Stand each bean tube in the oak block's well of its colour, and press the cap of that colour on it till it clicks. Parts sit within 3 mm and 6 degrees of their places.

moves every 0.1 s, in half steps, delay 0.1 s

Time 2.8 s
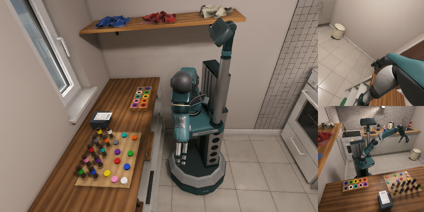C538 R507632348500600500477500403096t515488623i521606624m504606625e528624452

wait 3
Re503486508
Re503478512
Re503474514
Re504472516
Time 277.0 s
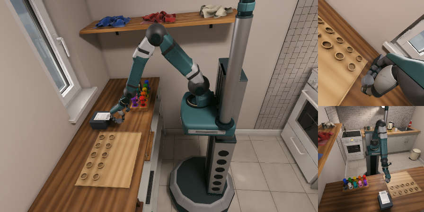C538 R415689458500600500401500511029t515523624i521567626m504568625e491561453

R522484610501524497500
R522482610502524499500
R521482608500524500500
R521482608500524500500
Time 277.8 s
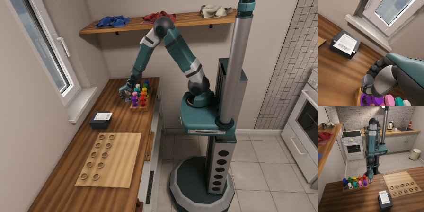C538 R424681503500600500411500546029t515523624i521567626m504568625e499558469

R521482608500522500500
R521484608503520501500
R523484607503520501500
R525482606502518499500
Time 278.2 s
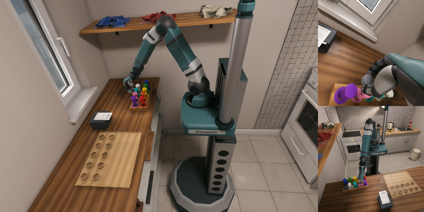C538 R429676529500600500421500561029t515523624i521567626m504568625e502560478

R525482606502518499500
R523484607500518500500
R523486605500518500500
R522496603502516499500
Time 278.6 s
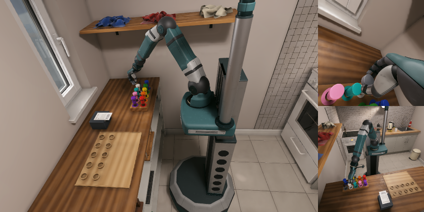C538 R433673549500600500429500571029t515523624i521567626m504568625e503563484

R522508599502514499500
R519526581502512499500
R515540559503508501500
R509542533
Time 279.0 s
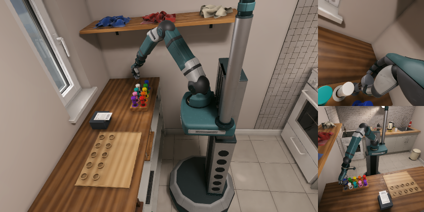C538 R437675569500600499437501578029t515523624i521567626m504568625e502570494

R504534511500502500500
R503520503
hold
Rt502509498
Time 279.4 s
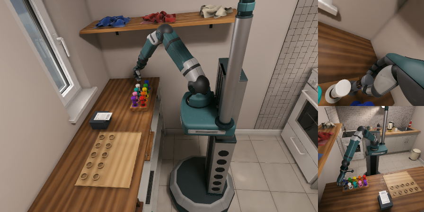C538 R438682573500600500439501579029t515523624i521567626m504568625e500574499

hold
hold
R497506499t500506499i500496499
R497514497
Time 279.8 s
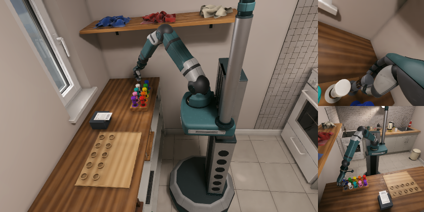C538 R438682574500600500439500579029t516524624i521567626m504568625e500574499

R497514497
R497510499
R500508500
R500510500
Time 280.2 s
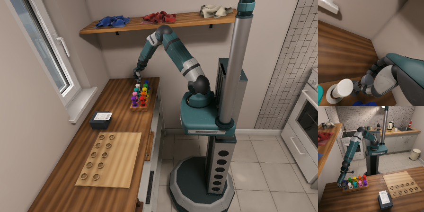C538 R437685573500600500439500579030t516523624i522567626m504568625e500576499

R500514500
R500516500
hold
R500502500
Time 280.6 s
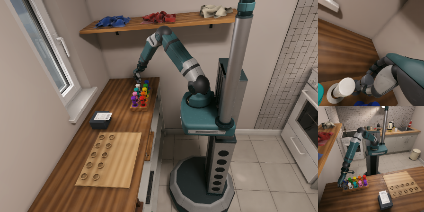C538 R437688573500600500439500579030t516523624i522567626m504568625e499577500

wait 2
Rt500503500i500498500m500499500
Rt501500500i500499500m500499500
Rt500498500i500502500m500502500
Rt500496500i500504500m500504500
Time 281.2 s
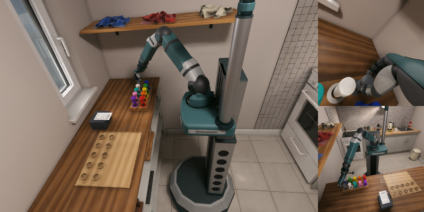C538 R437688573500600500439500579031t516522625i522568626m504568625e499577501

Rt500496500i500505500m500505500
Rt500499500i500505500m500504500
hold
Rt499501500
